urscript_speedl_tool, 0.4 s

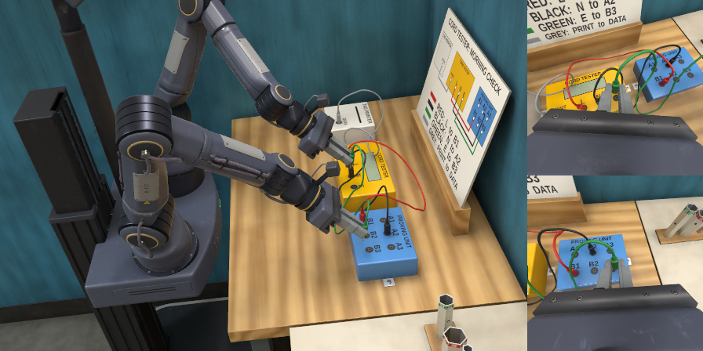R 89 883 917, 73 67 -12, -6 -11 -99, 11. L 89 855 1140, 72 68 -17, -32 10 -94, 11. Camera 1003, -8 61 79, 99 13 0

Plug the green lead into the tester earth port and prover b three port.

speedl(in_tool([-0.033, -0.006, 0.047, -0.05, 0.27, 0.31]), a=5) # right
rq_move(255) # right
speedl(in_tool([-0.072, 0.012, 0.071, 0.03, 0.28, -0.29]), a=5) # left
rq_move(255) # left
